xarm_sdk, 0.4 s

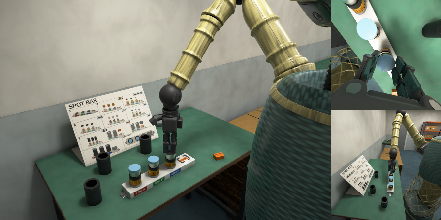R 545 -135 933, 1 -1 -100, 42 -91 1, 44. Base. Camera 111 634 1496, 47 -78 -41, -86 -51 0
arm.set_servo_cartesian([545.2, -134.8, 933.4, 179.6, -0.1, 24.6])
arm.set_gripper_position(333)
base.move(0.0, 0.0, 0.0)

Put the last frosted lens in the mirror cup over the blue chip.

arm.set_servo_cartesian([544.7, -134.8, 918.5, 179.5, -0.2, 24.6])
arm.set_gripper_position(289)
